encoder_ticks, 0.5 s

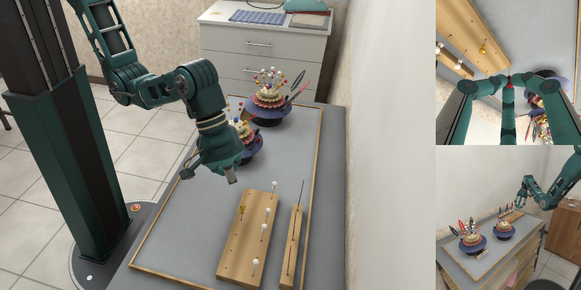R joints 27 21 99 -3 -90 -145, 497 -162 166, 9 32 -94, -55 81 22, 7, tips 0 -11 152, 11 7 152, -10 6 152. Torso joints 792. Base. Camera 638 -674 675, -24 74 -63, 95 30 -1
2351,2286,3171,2012,1028,400,7,0,-11,152,11,7,152,-10,6,152,792,0,0,2048

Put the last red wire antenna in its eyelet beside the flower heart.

2266,2206,3353,2142,898,455,0,0,-1,147,-2,-1,145,4,-2,144,792,0,0,2048
